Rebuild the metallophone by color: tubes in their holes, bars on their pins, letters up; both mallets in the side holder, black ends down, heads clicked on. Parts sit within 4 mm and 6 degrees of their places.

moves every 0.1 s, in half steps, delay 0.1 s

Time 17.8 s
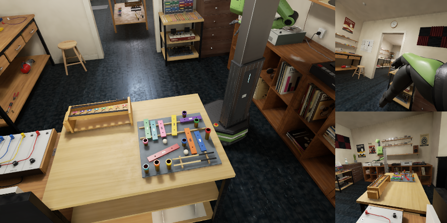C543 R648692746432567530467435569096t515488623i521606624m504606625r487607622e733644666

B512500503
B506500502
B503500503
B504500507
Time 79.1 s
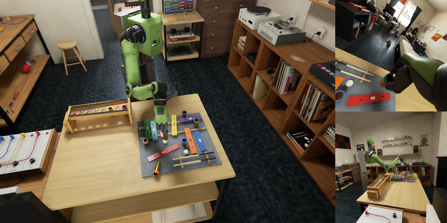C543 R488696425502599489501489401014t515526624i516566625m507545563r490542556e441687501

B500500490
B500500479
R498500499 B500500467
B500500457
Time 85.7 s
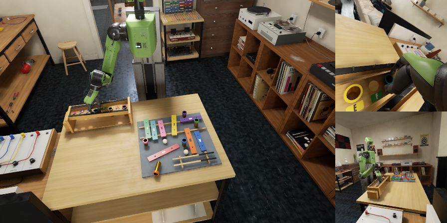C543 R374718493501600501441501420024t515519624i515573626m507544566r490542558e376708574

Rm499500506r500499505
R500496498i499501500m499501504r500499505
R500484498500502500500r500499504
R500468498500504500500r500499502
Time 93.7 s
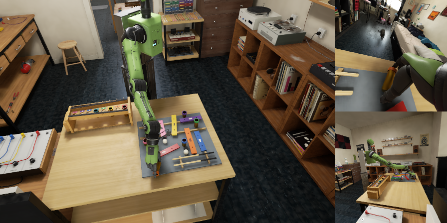C543 R477739399513599495478498402062t515494624i515600626m506544574r490540566e449675493

hold
Rt500505500i500497500
hold
Rt500505500i500496500
Rt500505500i500497500
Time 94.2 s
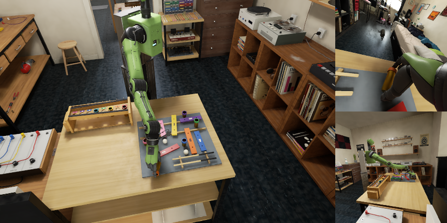C543 R477739399513599495478498402054t515500624i515595626m506544574r490540566e449675493

Rt500505500i500496500
Rt500505500i500497500
Rt500505500i500497500
Rt500505500i500497500
Rt500505500i500497500
hold
Rt501511500i501489501m500500498r500500498
Rt501519499i501481500m500500497r500500497
R500498500t501520499i501480500m500500497
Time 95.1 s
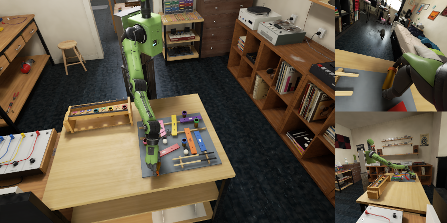C543 R477739399513599495478498402046t515507624i515591626m506544574r490540565e449675493

R500488500t501521498i501479499m500500497r500500497
R497476500499502502500t501521498m500500497r500500497
R488460503499508502500m500500497
R472454506502516501500m500500497r500500497
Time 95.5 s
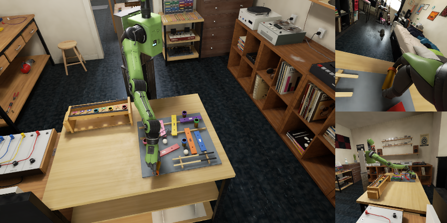C543 R477737399512599495478497403044t515507624i515590626m506544570r490540561e448676493

R454470510503524500500
R442492512504532498500m500500497r500501497
R435504515505536497500
R435506515505536497500m500500497
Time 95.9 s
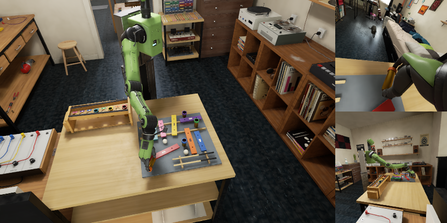C543 R467731401511599494461499408044t515508624i515590626m506544567r490540558e441680494

R437508519504536498500m500501498r500501499
R438508520501536498500
R438508520501536498500
R440508521503536500500m500501499r500501499
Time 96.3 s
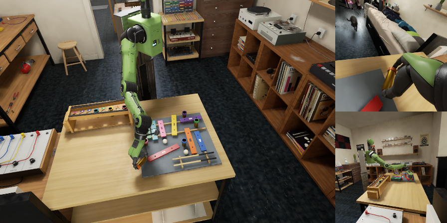C543 R454732404512599493438502422044t515508624i515590626m506544564r490542557e433681496

R441508522502536501500
R443506524500534503500
R444506525500534503500
R443506526500536503500
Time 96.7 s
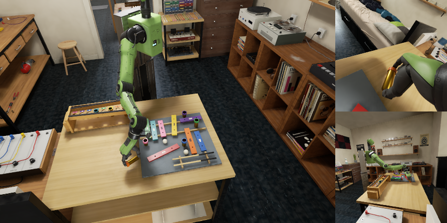C543 R441734408510599491419503441045t515508624i515590626m506545563r490543556e427682497

R445506528499536504500
R448508527499536504500
R449506529499536504500
R452506528498534506500
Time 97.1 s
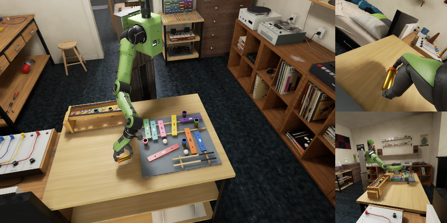C543 R429736414505599488407501464045t515508624i515590626m506545563r490543556e422683498

R460506525496528505500
R469504519499522504500
R484500510500512503500
R495500503
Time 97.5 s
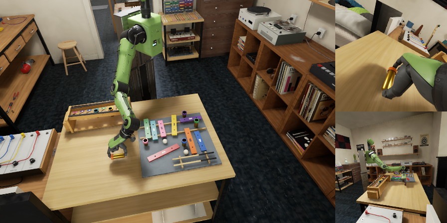C543 R420737419499599486401497485045t515508624i515590626m506545563r490543556e419683499

hold
hold
R500506500501504498500
R501516498501506496500
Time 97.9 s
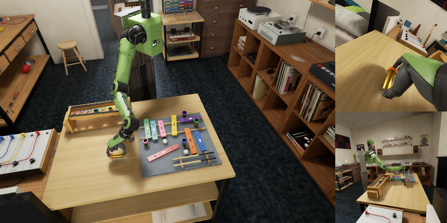C543 R419737419498599486401497487045t515508624i515590626m506545563r490543556e419683499

R501520498501506496500
R500518500500504497500
hold
hold
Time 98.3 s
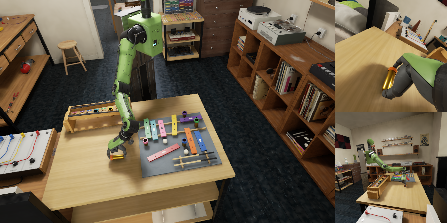C543 R419741419500599487400499491045t515508624i515590626m506545563r490543556e422683498

hold
R501502498
hold
hold
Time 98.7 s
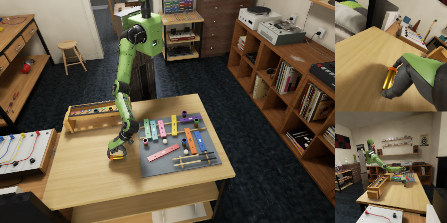C543 R419741419501599487400499491045t515508624i515590626m506545563r490543556e422683498

Rt500516499i501484500
Rt500505500i500495500
Rt500499500i500501500
Rt500498500i500502500
Rt500497500i500503500
Rt500496500i500504500
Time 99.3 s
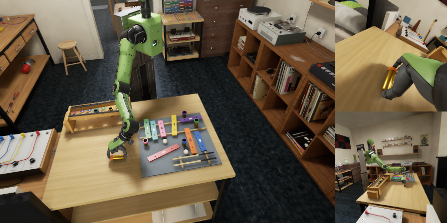C543 R419742419501599487400500491048t515505624i515592625m506545563r490543556e422683498

Rt500490500i500507500m500499505r500498504
Ri500504500m500498507r500497506
Rm500498507r500498508
Rm500500506
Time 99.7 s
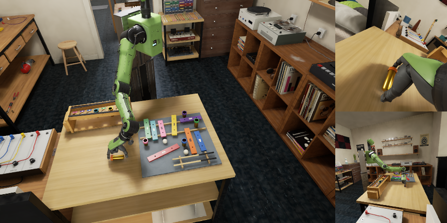C543 R419742419501599487400500491060t515496624i515599626m506544568r490540560e422683498

R500496500m500500505r500500504
R500484500502504501500
R500468500502506501500r500500502
R501450498500508503500
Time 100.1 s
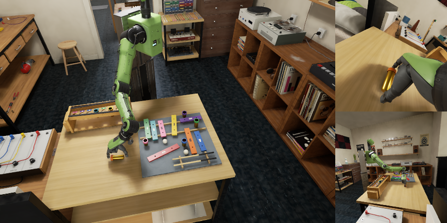C543 R419739419500599487400499493061t515495624i515598625m506543574r490540565e422683498

R502442501500508503500
R500460500
hold
R499500502
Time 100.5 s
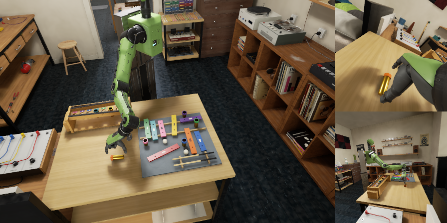C543 R419730419498599487400498497061t515495624i515598625m506543574r490540566e421680496

hold
R500500500t500504500i500496500
R496500492494494501500t500512500i500488500
R489498481488486503500t500512500
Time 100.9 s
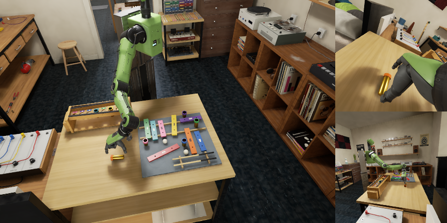C543 R419730418498599487400498497057t515497624i515595626m506543574r490540566e421680496

R484498472482478503500t500511500i500490500
R482498468481474505500t500511500i500489500
R482498468478472505500t500511500i500489500
R482496468478472505500t500503500i500497500
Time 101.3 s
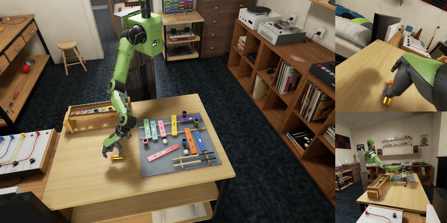C543 R416730412498597474402493481035t515512625i515581626m506543574r490540566e415681498

R481494469478474505500t501517497i502484497m500500498r500500498
R481494472479472504500t500502500i500497500m500500501r500501500
R483494474479472504500t500502500m500500501r500500501
R483492476479472504500r500500501
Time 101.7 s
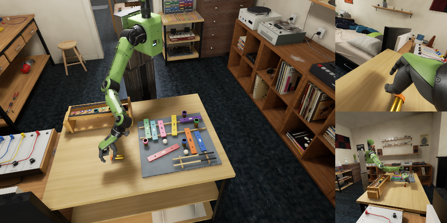C543 R412729405502591459409485463020t515522624i516571625m506543573r490541565e406681502

R482488478479470504500
R481486479482470504500
R481484482483470502500
R480482484483470502500
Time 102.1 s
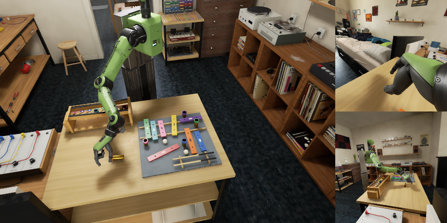C543 R408726399510585448419476446024t515519624i515574626m506543574r490540566e395677505

R478478485486468502500
R477474487487466500500
R477468487490466500500
R479466488493466499500
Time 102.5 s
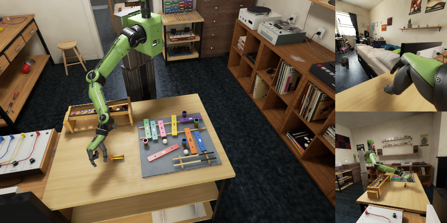C543 R404721396523579443434469431024t515519624i515574626m506543574r490540566e385668506

R483466489497468500500
R486470492500474500500
R494480495501486498500
hold
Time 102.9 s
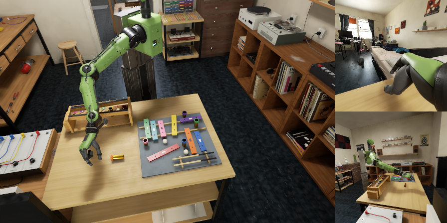C543 R401714394535578448450468419024t515519624i515574626m506543574r490540566e380656504

R500498500500500500500
R500500500
B500500501
B500500504
B500500507
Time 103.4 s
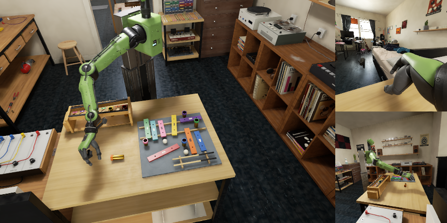C543 R401714394535578448451468419024t515519624i515574626m506543574r490540566e379655504

hold
hold
hold
hold
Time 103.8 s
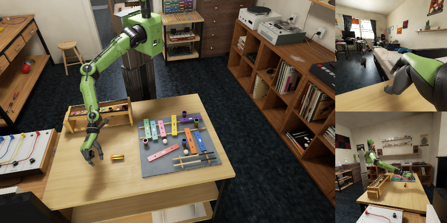C543 R404714393536578449452468418024t515519624i515574626m506543574r490540566e381655503

R500506500e500506500
R500520500e500520500
R500534500e500536500
R500546500e503552503
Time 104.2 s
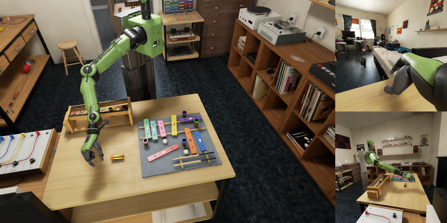C543 R404717393536578449452468418024t515519624i515574626m506543574r490540566e381657503

R500548500e503554503
R501544498e502546501
R501544498e500546500
R500544500e500544500
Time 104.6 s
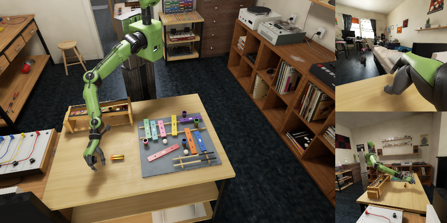C543 R404727393536578448452468418024t515519624i515574626m506543574r490540566e381668504

R500538500e497534497
R500524500e495518496
hold
hold
